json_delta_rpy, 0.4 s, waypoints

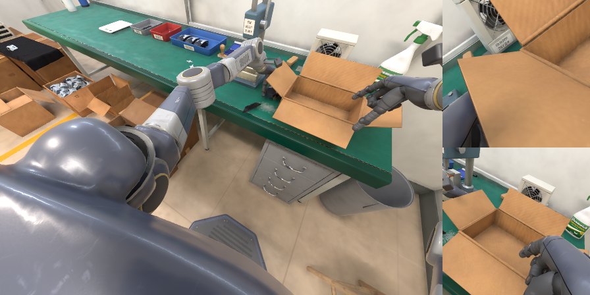R 547 -107 202, 2 33 -94, 98 18 8, 72, tips 15 -12 123, 15 105 124, 7 43 75, -10 40 66, -22 39 60. L 768 185 25, -3 -20 -98, -96 27 -3, 82, tips 15 -2 126, 23 -108 123, 4 -92 125, -12 -92 122, -28 -93 108. Camera 92 37 480, 46 30 -83, 54 -84 0

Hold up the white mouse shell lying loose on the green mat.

{"right": {"position": {"x": -0.1, "y": 0.7, "z": 0.2}, "grip": 0.76, "thumb": {"thumb_x": -0.2, "thumb_y": 0.3, "thumb_z": 0.1}, "index": {"index_x": 0.8, "index_y": 0.2, "index_z": 0.5}, "middle": {"middle_x": 0.0, "middle_y": 0.0, "middle_z": -0.1}, "ring": {"ring_x": 0.0, "ring_y": 0.0, "ring_z": -0.2}, "little": {"little_x": 0.2, "little_y": 0.1, "little_z": 0.1}}, "left": {"position": {"x": -5.2, "y": 2.2, "z": -8.7}, "rotation": {"roll": 1.0, "pitch": 1.9, "yaw": 0.3}, "grip": 0.70, "thumb": {"thumb_x": 0.0, "thumb_y": -1.0, "thumb_z": 0.0}, "index": {"index_x": -2.0, "index_y": 14.0, "index_z": 3.0}, "middle": {"middle_x": 0.0, "middle_y": -1.8, "middle_z": 0.3}, "ring": {"ring_x": -0.1, "ring_y": -0.6, "ring_z": 0.0}, "little": {"little_x": 0.5, "little_y": 0.6, "little_z": 0.1}}}
